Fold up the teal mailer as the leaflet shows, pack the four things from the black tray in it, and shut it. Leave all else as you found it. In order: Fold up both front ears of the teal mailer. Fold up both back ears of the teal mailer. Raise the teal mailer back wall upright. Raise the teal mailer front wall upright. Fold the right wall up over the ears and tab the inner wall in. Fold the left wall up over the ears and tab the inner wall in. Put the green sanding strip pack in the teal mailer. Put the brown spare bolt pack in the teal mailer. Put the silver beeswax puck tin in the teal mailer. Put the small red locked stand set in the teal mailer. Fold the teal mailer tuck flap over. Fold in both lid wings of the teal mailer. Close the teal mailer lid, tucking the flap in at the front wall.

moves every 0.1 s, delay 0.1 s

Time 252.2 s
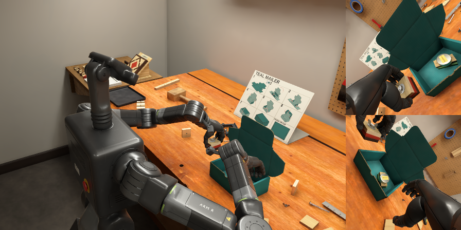C527 R569691490521598496560490579069t515505624i521588625m504589626r487589621l472591609e546662395 L544690551497599515410504456046t515487624i521427625m504427625r488427622l472431610e468674580

R493479445508503504500 L538521476500502503500e526490471
R494480446508503504500 L530520489500501502500
R494480448508503504500 L521516499
R495484458507503503500 L510509505
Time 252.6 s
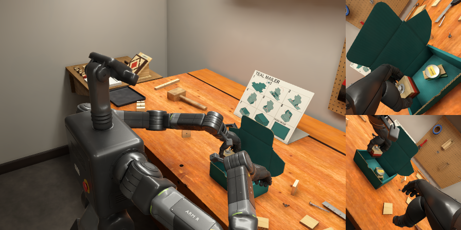C527 R567683466515599507565485575069t515505624i521588625m504589626r487589621l472591609e525644366 L560699541492598516409500458046t515487624i521427625m504427625r488427622l472431610e479670568

R495487470505502502500 L503503504
R497493484
R499497494
hold
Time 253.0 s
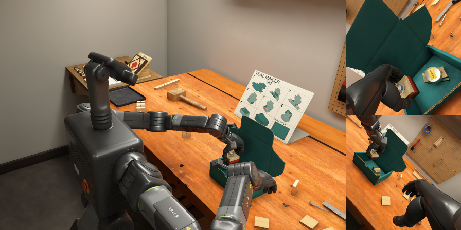C527 R566679456512598513567482572069t515505624i521588625m504589626r487589621l472591609e515636360 L562700542493598516409500459046t515487624i521427625m504427625r488427622l472431610e479670568

hold
hold
hold
hold
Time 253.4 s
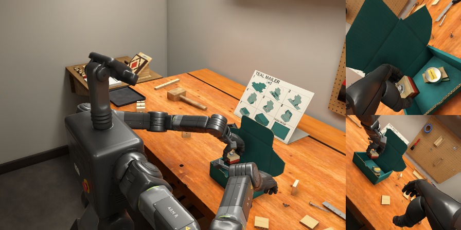C527 R567680456512598513567483572069t515505624i521588625m504589626r487589621l472591609e514636360 L562700542493598516409500459046t515487624i521427625m504427625r488427622l472431610e479670568

R497499502
R497499503
hold
hold
Lt502478497i500512498m500508498
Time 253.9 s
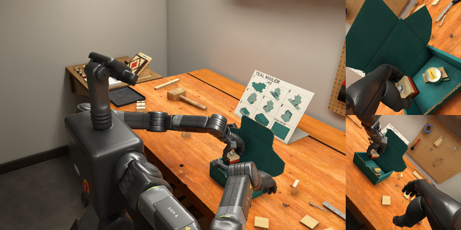C527 R566680457512598513567483572069t515505624i521588625m504589626r487589621l472591609e515637360 L562700542493598516409500459046t515487624i521427625m504427625r488427622l472431610e479671568

hold
L498501501
L497510501
L497521501
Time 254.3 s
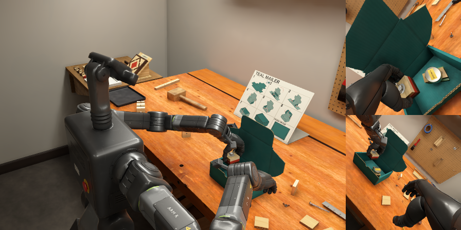C527 R566680457512598513567483572069t515505624i521588625m504589626r487589621l472591609e515637360 L562701542493598516409500459046t516487624i522427626m504427625r488427621l472431610e479671568

L497529501
L498531501
L499532501
L499530501
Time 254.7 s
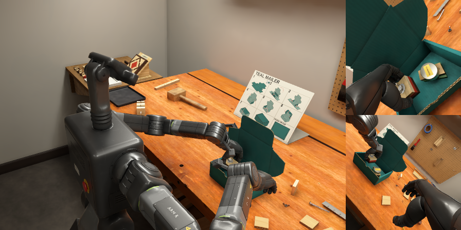C527 R566680457512598513567483572069t515505624i521588625m504589626r487589621l472591609e515637360 L561711542493598516409500459046t516487624i522427626m504427625r488427621l472431610e477676568

L499526500
L499519500t500478496
L499511500
L499506500
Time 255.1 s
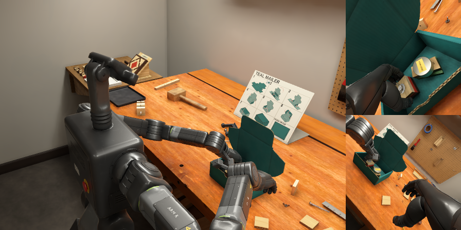C527 R566680457512598513567483572069t515505624i521588625m504589626r487589621l472591609e515637360 L562721542492598516409500458046t516487624i522427626m504427625r488427621l472431610e475681567

hold
hold
hold
L499500501t499485498i499509498m500506498
Lt500496500i500503500m500502500r500501500
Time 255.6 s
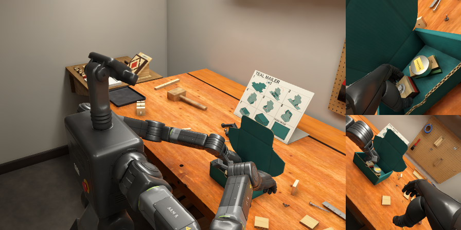C527 R566680457512598513567483572069t515505624i521588625m504589626r487589621l472591609e515637360 L562723542493598516409500459046t516487624i522427626m504427625r488427621l472431610e475681566

Lt500501500i500499500m500499500r500499500l500499500
Lt500501500i500498500m500498500r500498500l500498500
Lt500501500i500498500m500498500r500497500l500497500
Lt500502500i500497500m500497500r500497500l500497500
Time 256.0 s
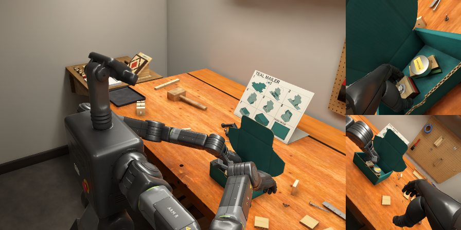C527 R566680457512598513567483572069t515505624i521588625m504589626r487589621l472591609e515637360 L562723542493598516409500459050t516490624i522425626m504426625r488426622l472430610e475682566

Lt500505500i500492500m500492500r500492500l500492500
Lt499509500i500487500m500487500r500487500l500482499
Lt499512500i500484500m500484500r500483500l500478497
Lt499514500i500484500m500482500r500484500l500480495
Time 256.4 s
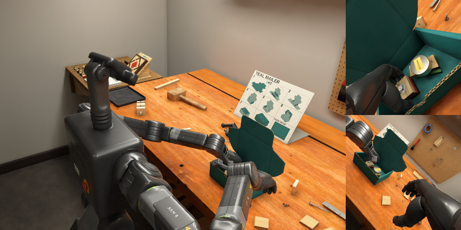C527 R566680457512598513567483572069t515505624i521588625m504589626r487589621l472591609e515637360 L562723542493598516409500458067t516496625i522414626m504415625r487415622l472416610e475681566

Lt500514498i499484498m500482500r500485500l500485494
Li499488498m500487500r500486500l500490495
hold
Lt501503499
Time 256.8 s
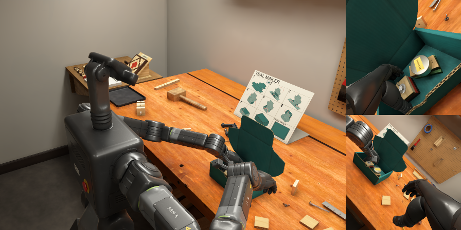C527 R566680457512598513567483572069t515505624i521588625m504589626r487589621l472591609e515637360 L562723542493598516409500458096t515510624i521397625m504396626r487398622l472398603e475681566

Lt500503499
Lt500503499
hold
Lt499503499
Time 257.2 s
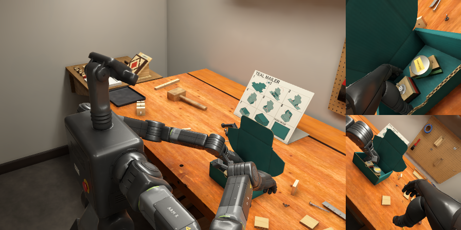C527 R566680457512598513567483572069t515505624i521588625m504589626r487589621l472591609e515637360 L562723542493598516409500458096t515512623i521394624m504394626r487393622l472396602e475681566

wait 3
Lt500502499
hold
hold
Lt500501499
Lt500500499
Lt500499500
Lt500498501
Lt500497501
Lt500500501
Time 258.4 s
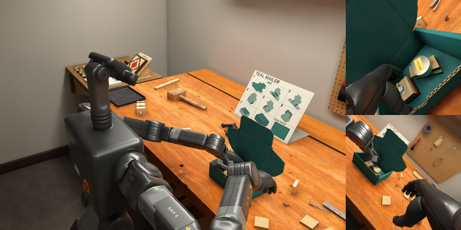C527 R566680457512598513567483572069t515505624i521588625m504589626r487589621l472591609e515637360 L562723542493598516409500458096t515511622i521394624m504394626r487393622l472396602e475681566

Lt500502500
Lt500503500
hold
hold
